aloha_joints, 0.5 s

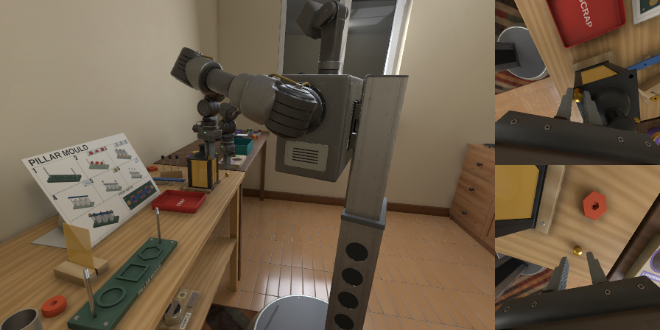R joints 97 25 -119 87 -64 8 -81, 570 -234 859, 0 0 -100, 80 -60 0, 34. L joints 107 -8 -111 79 -70 22 73, 526 -31 968, 0 0 -100, 97 -23 0, 18. Torso joints 721. Base. Camera -134 827 1267, 46 -84 -30, -87 -49 2
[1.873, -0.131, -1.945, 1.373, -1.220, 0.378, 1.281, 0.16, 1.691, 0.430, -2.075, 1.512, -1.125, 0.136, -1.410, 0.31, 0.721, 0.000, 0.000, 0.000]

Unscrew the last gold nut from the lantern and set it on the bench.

[1.867, -0.123, -1.930, 1.381, -1.230, 0.364, 2.408, 0.00, 1.691, 0.430, -2.074, 1.512, -1.125, 0.135, -1.409, 0.31, 0.721, 0.000, 0.000, 0.000]
